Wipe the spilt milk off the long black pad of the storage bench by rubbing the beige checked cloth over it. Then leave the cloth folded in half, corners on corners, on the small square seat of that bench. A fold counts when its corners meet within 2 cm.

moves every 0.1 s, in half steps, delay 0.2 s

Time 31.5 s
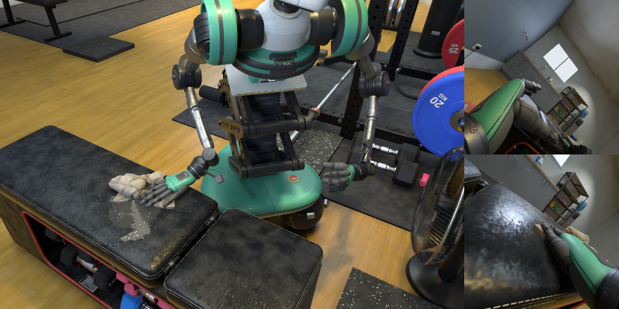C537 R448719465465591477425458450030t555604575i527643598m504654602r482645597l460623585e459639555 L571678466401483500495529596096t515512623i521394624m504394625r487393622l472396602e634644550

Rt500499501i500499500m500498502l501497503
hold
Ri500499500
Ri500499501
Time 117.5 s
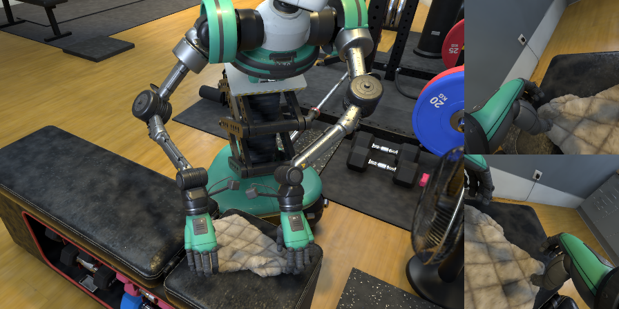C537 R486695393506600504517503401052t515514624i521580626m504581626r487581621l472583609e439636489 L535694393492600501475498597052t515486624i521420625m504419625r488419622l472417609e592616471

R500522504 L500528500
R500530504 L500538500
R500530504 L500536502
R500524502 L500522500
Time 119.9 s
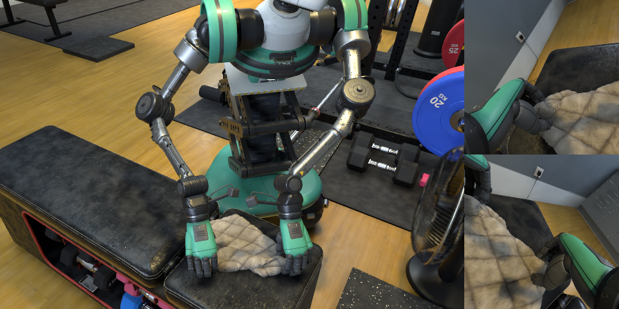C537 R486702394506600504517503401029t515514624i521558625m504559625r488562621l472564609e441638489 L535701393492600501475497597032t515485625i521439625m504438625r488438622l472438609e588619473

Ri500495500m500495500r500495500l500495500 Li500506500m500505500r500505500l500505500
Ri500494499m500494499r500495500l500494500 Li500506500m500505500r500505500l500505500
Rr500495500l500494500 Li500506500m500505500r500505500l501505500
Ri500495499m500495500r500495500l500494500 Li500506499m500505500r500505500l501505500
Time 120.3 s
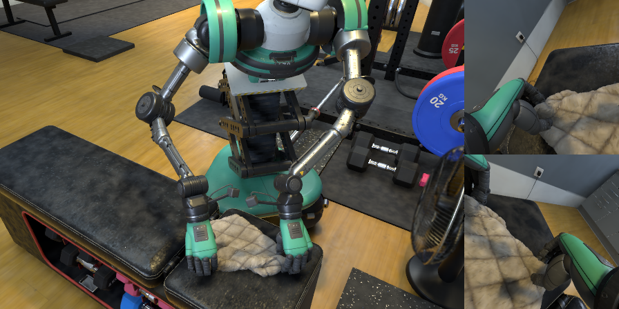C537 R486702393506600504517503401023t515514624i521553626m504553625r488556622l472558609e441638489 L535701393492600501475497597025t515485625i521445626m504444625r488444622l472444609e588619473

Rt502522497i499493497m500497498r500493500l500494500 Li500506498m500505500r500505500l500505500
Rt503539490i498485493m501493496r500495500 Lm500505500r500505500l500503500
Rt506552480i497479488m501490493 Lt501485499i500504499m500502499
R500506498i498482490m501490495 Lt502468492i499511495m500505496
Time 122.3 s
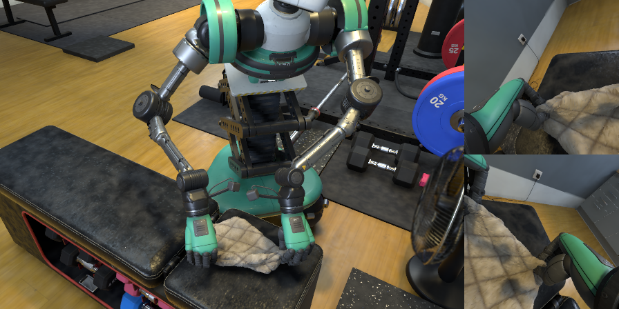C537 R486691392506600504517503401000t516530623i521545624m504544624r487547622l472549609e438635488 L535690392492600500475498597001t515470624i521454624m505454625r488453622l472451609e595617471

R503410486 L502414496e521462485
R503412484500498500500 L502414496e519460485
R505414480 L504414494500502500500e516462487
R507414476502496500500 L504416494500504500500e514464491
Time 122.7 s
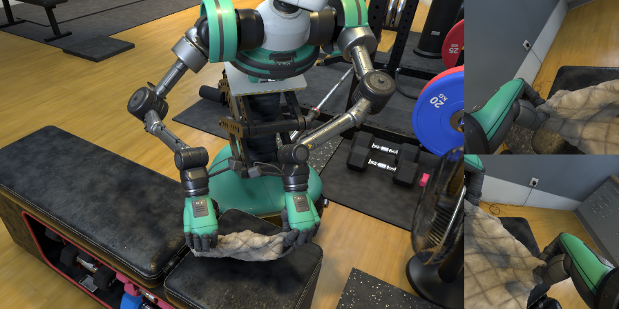C537 R487673389506600504517502401000t516530623i521545624m504544624r487547622l472549609e436631483 L535672391492600500474498597001t515470624i521454624m505454625r488453622l472451609e600609469

R507414472502496500500 L504416494e510462492
R507416472500496500500 L506418492502502500500e508462492
R507420472500496500500 L506422492502504498500e506456490
R507430474500496498500 L506432492e506460492
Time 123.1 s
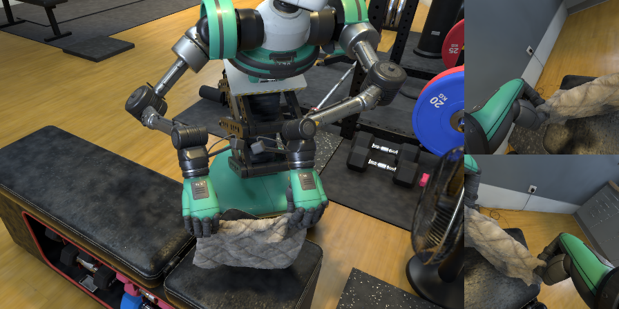C537 R489654383506600504519503402000t516530623i521545624m504544624r487547622l472549609e439626474 L536654390492600500476498597001t515470624i521454624m505454625r488453622l472451609e603601467

R505446480 L504448494500502500500e502472496
R502468490500498500500 L502468496
R500486496
hold
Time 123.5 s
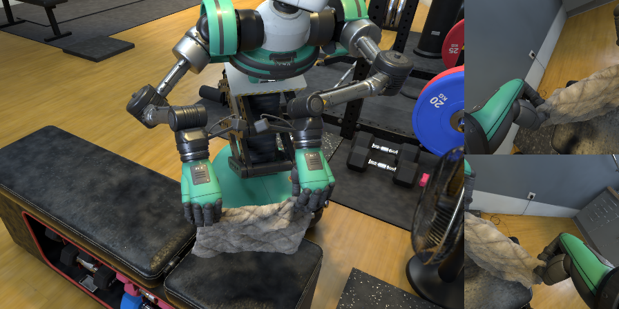C537 R490641378507600504522503402000t516530623i521545624m504544624r487547622l472549609e442623468 L537641388493600501478498598001t515470624i521453624m505454625r488453622l472451609e603595466

hold
hold
hold
hold
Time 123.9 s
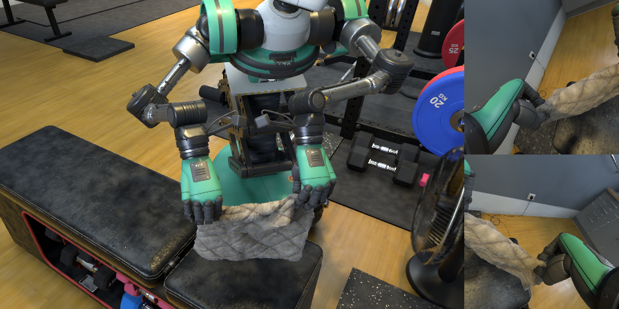C537 R490641378507600504522503403000t516530623i521545624m504544624r487547622l472549609e442623468 L537640388493600501478498598001t515470624i521453624m505454625r488453622l472451609e603595466

hold
hold
hold
hold
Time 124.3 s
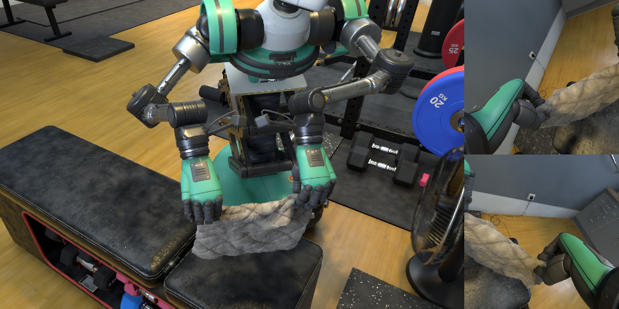C537 R490641378507600504522503402000t516530623i521545624m504544624r487547622l472549609e442623468 L537640388493600501478498598001t515470624i521453624m505454625r488453622l472451609e603595466

hold
hold
hold
hold
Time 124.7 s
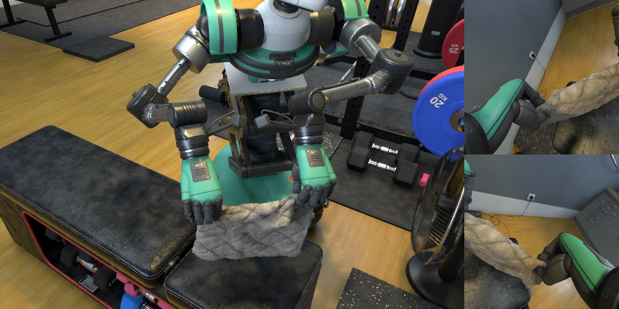C537 R490641378507600504522503402000t516530623i521545624m504544624r487547622l472549609e442623468 L537640388493600501478498598001t515470624i521453624m505454625r488453622l472451609e603595466

hold
hold
hold
hold
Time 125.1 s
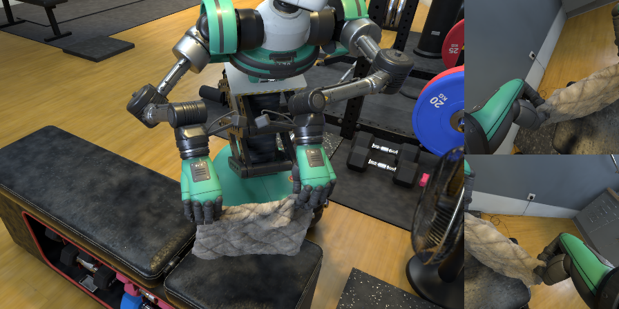C537 R490641378507600504522503402000t516530623i521545624m504544624r487547622l472549609e442623468 L537640388493600501478498598001t515470624i521453624m505454625r488453622l472451609e603595466

hold
hold
hold
hold
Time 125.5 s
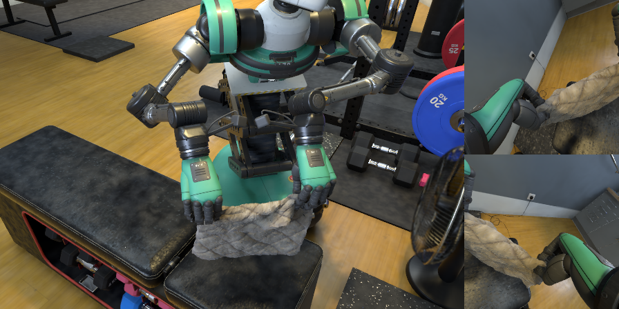C537 R490641378507600504522503402000t516530623i521545624m504544624r487547622l472549609e442623468 L537640388493600501478498598001t515470624i521453624m505454625r488453622l472451609e603595466

hold
hold
hold
hold
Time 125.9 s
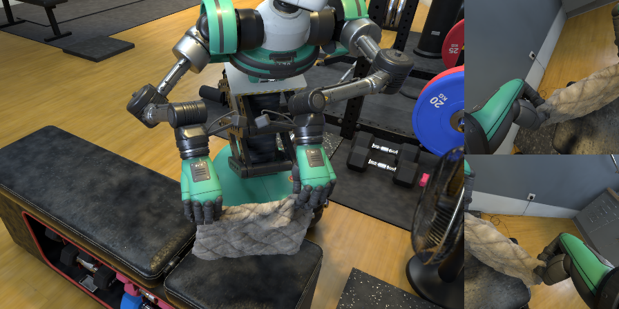C537 R490641378507600504522503402000t516530623i521545624m504544624r487547622l472549609e442623468 L537640388493600501478498598001t515470624i521453624m505454625r488453622l472451609e603595466

hold
hold
R508512490500496500500 L506512498500496500500
R517526475500490500500 L512528496500490500500
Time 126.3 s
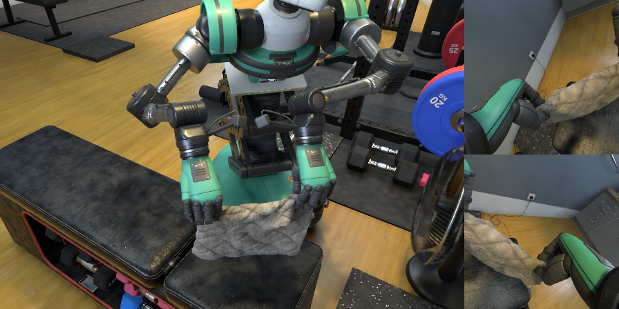C537 R490641378507600504522503402000t516530623i521545624m504544624r487547622l472549609e442623468 L537640388493600501478498598001t515470624i521453624m505454625r488453622l472451609e603595466

R525542463500484500500 L516544493500484500500
R526548459498482500500 L518552493500482500500
R521556473498482500500 L514558503500482500500
R512558494498486500500 L505562518500486500500
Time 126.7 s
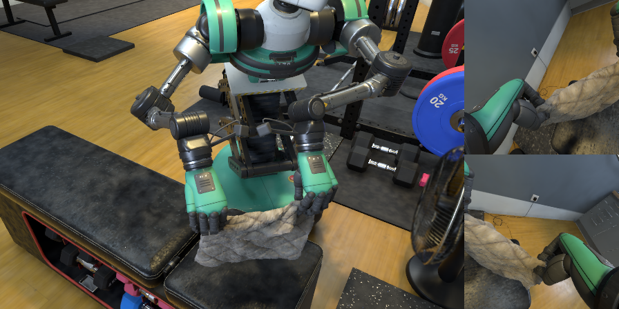C537 R494647372506600505530503405000t516530623i521545624m504544624r487547622l472549609e448624464 L540647387493600500470498595001t515470624i521453624m505454625r488453622l472451609e602599466

R497556522500492500500 L491556536500492500500e504524506
R484548543 L484548549e508520506
R478542553 L480542555e508520506
R476540555 L478542555
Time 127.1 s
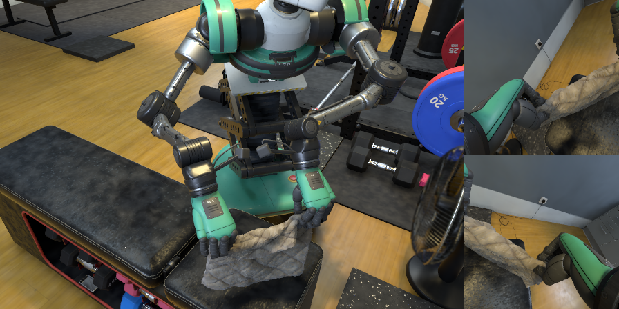C537 R495659373506600505538503408000t516531623i521545624m504544624r487547622l472549609e446628468 L540659392492600499462498592001t515470624i521453624m505454625r488453622l472451609e603604467

R476540555 L476540555
R476540555 L476540557
R478538557 L478536557
R476536557 L478536557
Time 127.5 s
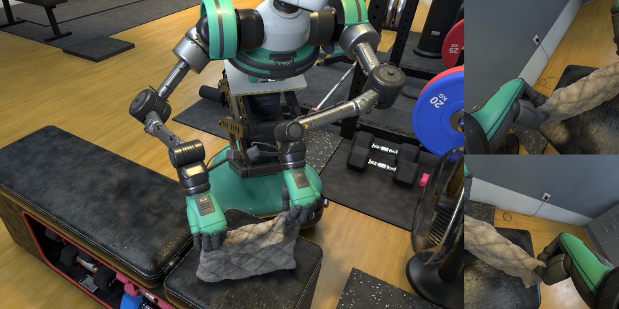C537 R490668385506600505538502408000t516531623i521545624m504544624r487547622l472549609e437630480 L535668403492600499462498592001t515470624i521453624m505454625r488453622l472451609e604609469

R476538557 L476538557e492518506
R476538555 L476538557e490518504
R478538551 L478538553502500498500e488520506
R480540549e472484541 L480538549e488524508
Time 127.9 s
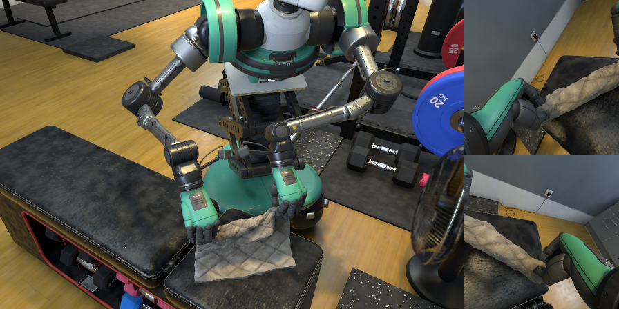C537 R485676397506600505538502407000t516531623i521545624m504544624r487547622l472549609e430628491 L530676415492600499462498592001t515470624i521453624m505454625r488453622l472451609e603614471

R482540545 L482538547e488522510
R484540543 L484540545e488524510
R483534537 L485536537e488520510
R487530529 L487530529e490516508
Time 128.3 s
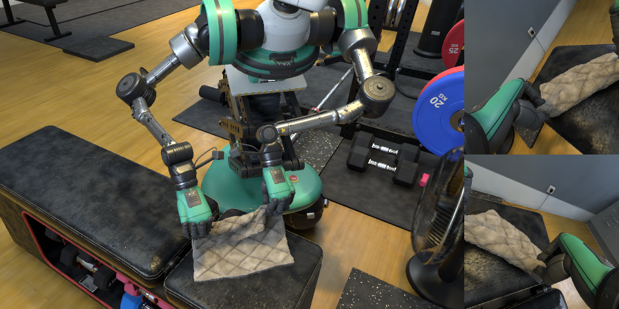C537 R481686408506600505538502407000t516531623i521545624m504544624r487547622l472549609e425625500 L525686427493600500462498592001t515470624i521453624m505454625r488453622l472451609e600619473

R493516516 L493516516
hold
hold
hold
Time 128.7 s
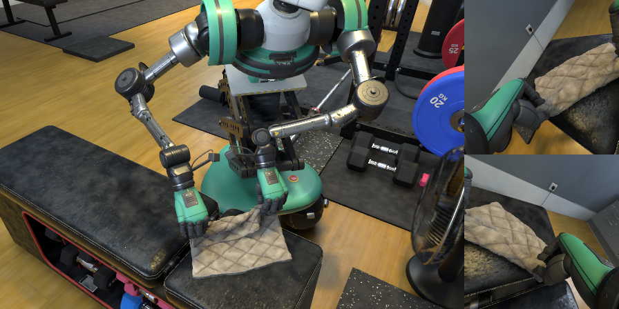C537 R479690412506600505538502407000t516531623i521545624m504544624r487547622l472549609e424625503 L524690431493600500462498592001t515470624i521453624m505454625r488453622l472451609e599621474

hold
hold
R502512496 L502512498
R504524492 L504526494
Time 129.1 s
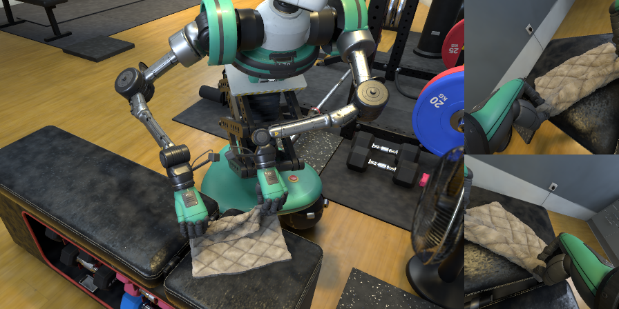C537 R479690412506600505538502407000t516531623i521545624m504544624r487547622l472549609e424625503 L524690431493600500462497592001t515470624i521453624m505454625r488453622l472451609e599621474

R504530490 L506532492
R502526492t504541480i497479488 L504528492t505458479
R502516496t503531487i499490494m501500498r499507501l498506501 L502516496t504468487i498512494m499502497r499493501l498494501
Rt500508498i500511501m500513501r499517501l498517501 Lt501491498i500490501m499485500r499484501l497484501
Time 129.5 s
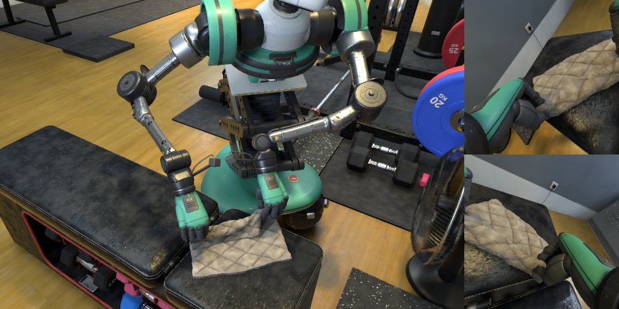C537 R479695410506600505538503407000t516531623i521545624m504544624r487547622l472549609e427628502 L524695429493600500462497592001t515470624i521453624m505454625r488453622l472451609e598623475

Rt499489501i501526501m500528501r500525500l499525501 Lt500510501i501475501m499472502r499475500l500474500
Rt500484502i503524501m500527502r500521500l501519500 Lt499515501i498475500m500476500r500481500l501480499
R500500500t499482502i503521500m500520500r501511499l502510499 Lt499519501i497477498m500483499r501491499l502488499
Rt500493500i501508500m500507500r501505499l502506498 Lt500508500i498491499m500495499r501494499l501495499
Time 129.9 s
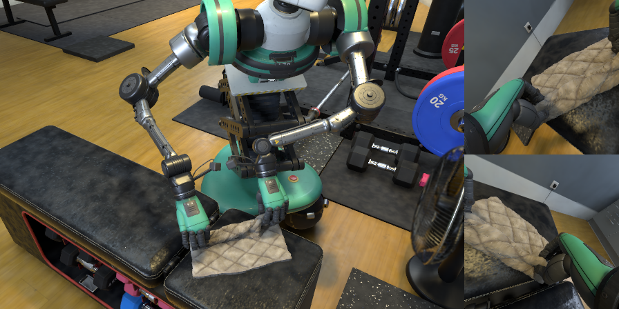C537 R480696410506600505538503408018t516530623i520562625m504563625r487566622l470568611e427629502 L524696429493600500462497592019t516470624i522438626m504434626r487434623l470431610e598624475

Ri500502500 Lt500501500i499499500m500499500
Rt500501500m500499500
Rr500501500 Lm500501500
Ri500499500
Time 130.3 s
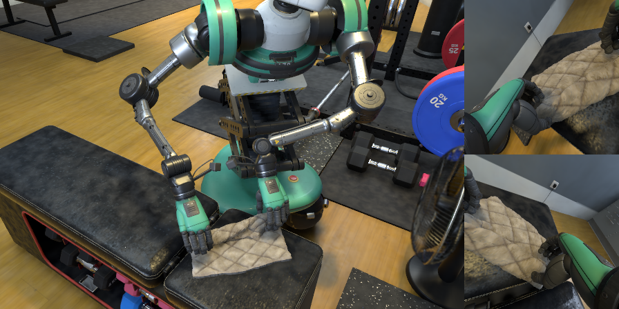C537 R480696410506600505538503408042t515519624i521575626m504575625r488575621l472577609e427629502 L524696429493600500462497593041t515481624i521425625m504425625r488425621l472423609e598624475

hold
hold
R502480496 L502482498
R504462492 L504462492
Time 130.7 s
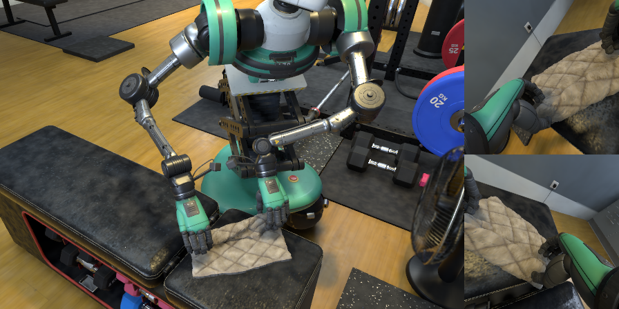C537 R480696410506600505538503408041t515519625i521574626m504575625r488575621l472577609e427629502 L524696429493600500462497592040t515481624i521426625m504425625r488425621l472423609e598624475

R503444486 L507446484e513472485
R505442480t500498500i500502500m500502500r500502500l500502500 L511442472t500502500i500498500m500498500r500498500l500498500e515468483
R505456464500508500500 L518456449500508500500e519470485
R504478448500516500500i500502500r500502500 L525478427500516502500t500503500i500497500m500497500r500497500l500497500e522474489
